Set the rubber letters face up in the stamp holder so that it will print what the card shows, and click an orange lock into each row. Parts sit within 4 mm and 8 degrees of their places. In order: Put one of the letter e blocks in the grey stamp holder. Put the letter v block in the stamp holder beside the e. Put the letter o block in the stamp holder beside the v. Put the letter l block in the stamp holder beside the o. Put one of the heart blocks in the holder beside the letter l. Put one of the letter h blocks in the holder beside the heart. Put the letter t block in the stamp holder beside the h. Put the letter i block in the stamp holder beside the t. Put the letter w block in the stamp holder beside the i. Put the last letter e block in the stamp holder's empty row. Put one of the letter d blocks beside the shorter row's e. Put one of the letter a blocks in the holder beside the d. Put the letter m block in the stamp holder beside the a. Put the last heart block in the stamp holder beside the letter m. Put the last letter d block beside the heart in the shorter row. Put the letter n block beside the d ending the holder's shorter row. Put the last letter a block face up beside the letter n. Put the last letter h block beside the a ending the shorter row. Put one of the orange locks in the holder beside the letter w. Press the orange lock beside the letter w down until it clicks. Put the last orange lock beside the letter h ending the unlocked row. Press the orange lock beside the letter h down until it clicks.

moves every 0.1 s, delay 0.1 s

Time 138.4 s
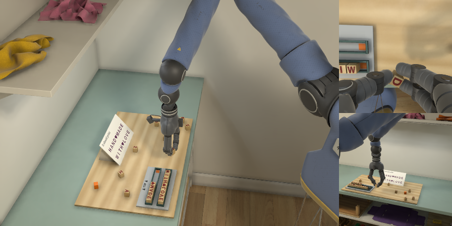C535 R501762562505600505534494594006t500484676i515510676m485517678e546602623

R481498463500542500500e473529497
R480498463500543499500e474525493
R481499465500542499500
R482499467500539500500
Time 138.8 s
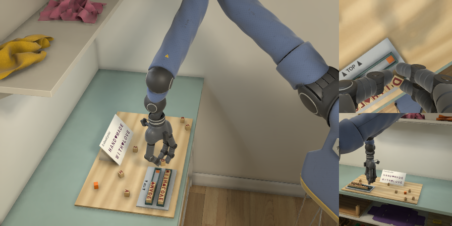C535 R492762546509600502583492555006t500484676i515509676m485517678e534610617

R487503473499530500500
R493510482499518500500
R497514489499508500500
R498512492
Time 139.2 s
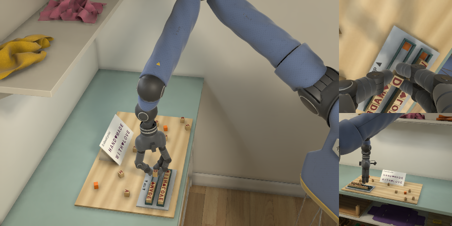C535 R488766538509600499596491527006t500484676i515509676m485517678e528613611

R500508495
R502502498500500501500
hold
hold
